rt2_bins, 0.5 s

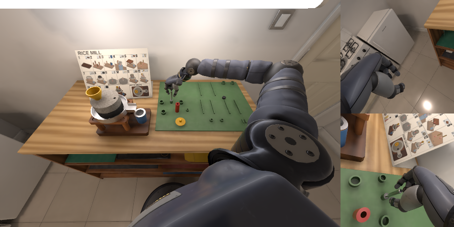R 545 -339 87, 0 1 -100, 90 44 0, 13, tips 15 27 125, 16 66 126, 6 43 75, -10 40 66, -21 39 59. L 300 501 199, 0 -1 -100, -88 -48 0, 10, tips 15 -29 124, 15 -64 126, 7 -44 74, -10 -40 66, -21 -40 60. Base. Head -34 52. Camera 113 -42 553, 52 -35 -78, -56 -83 0

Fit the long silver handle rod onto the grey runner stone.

0 128 128 128 128 128 128 255 128 137 128 129 119 128 128 128 128 128 128 128 128 128 128 128 128 128 128 128 128 228 128 128 128 128 128 128 128 128 128 128 128 128 128 128 128 128 128 128 128 128
